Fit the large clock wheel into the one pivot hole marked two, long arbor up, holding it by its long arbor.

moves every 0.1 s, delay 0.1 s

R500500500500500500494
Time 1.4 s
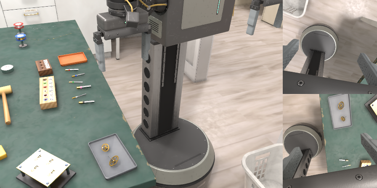C534 R491581404500600500414500449110e454501455 L593575448500600500414500449110e612491516

R500501500500496500500
R499503499500491500489
R498506497500483500500
R497509496500476500494
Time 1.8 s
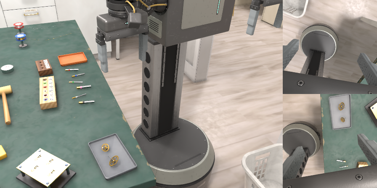C534 R491582403500600500421500439099e454501455 L593575448500600500414500449110e612491516

R497511495500470500500
R496513494500464500494
R495515493500461500500e496509491
R495517493500459500494e494513489
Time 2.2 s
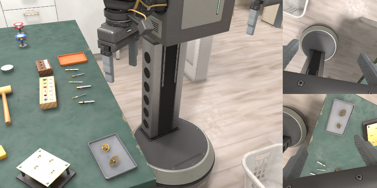C534 R489588401500600500459500409087e454503453 L594575448500600500414500449110e612491516

R495517493500460500500
R495517493500460500495
R496517493500460500500
R495518494500459500494
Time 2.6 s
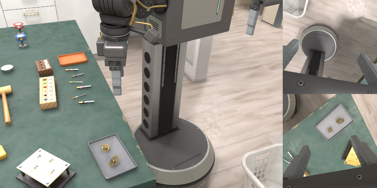C534 R487595398500600501515501401076e454507449 L593575448500600500414500449110e612491516

R495519493499459500500
R495518493499460500494
R495519493500460500500
R495519494500460500495
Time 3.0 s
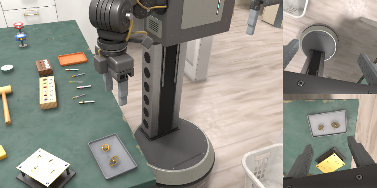C534 R485603395500600501567501426064e455508446 L593575448500600500414500449110e612491516

R496519494500461500500
R496519494500460500494
R496519494500459500500
R496519494499460500494
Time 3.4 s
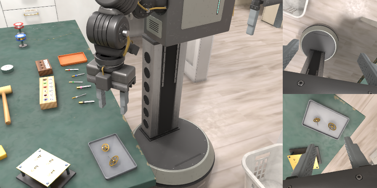C534 R483611393499600501597501474053e457511442 L593575448500600500414500449110e612491516

R496519494499461499500
R496519495500461499494
R497520495500460500500
R497520495500459500495
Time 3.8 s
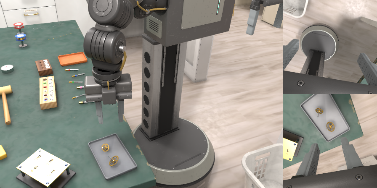C534 R481619390500600501596500529041e459513439 L593575448500600500414500449110e612491516

R498519496500459500500
R497519497500460500494
R498518498499460500500
R498518498499460500500e503508492
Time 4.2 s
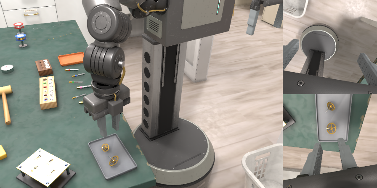C534 R480627389499600500564500577030e463516435 L593575448500600500414500449110e612491516

R499517498500462500500
R499516498500465500500e499511492
R500513499500470500500e496511495
R499511500500476499500
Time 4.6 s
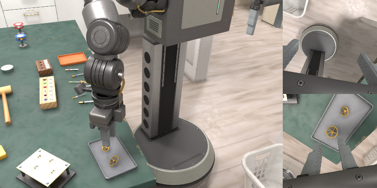C534 R480634388499600500519500598030e463520432 L594575448500600500414500449110e612491516

R499508500500482500500
R500505500500487500500
R501502501500492500500
hold
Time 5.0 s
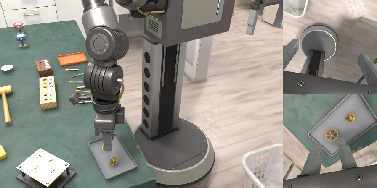C534 R480636388500600500499500600030e463521431 L594575448500600500414500449110e612491516

R500500500
hold
R500500500500501500492
R500508501500500500500
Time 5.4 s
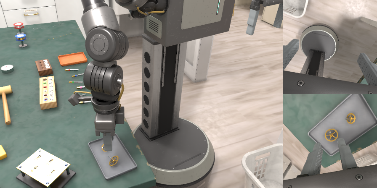C534 R480636388500600500499500600030e463521431 L593575448500600500414500449110e612491516

R500521501500499500500
R499531501
R499534501
R500528500 L500500500
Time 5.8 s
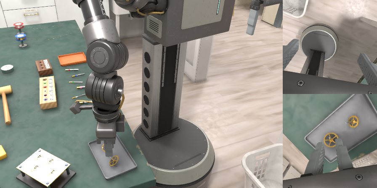C534 R480647388500600500498500600022e464528426 L593575448500600500414500449110e612491516

R500518500
R501508500
hold
R500500501
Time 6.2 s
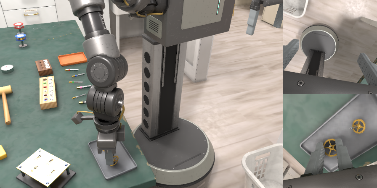C534 R480652388500600500498500600022e464532424 L593575448500600500414500449110e612491516

R500500501500499500478
hold
R500499500500500500500
R500499500
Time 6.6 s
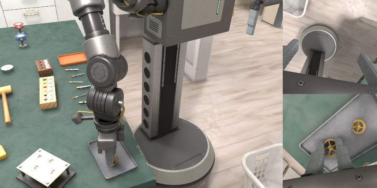C534 R480652388500600500497500600007e464532424 L593575448500600500414500449110e612491516

hold
hold
hold
R500497500
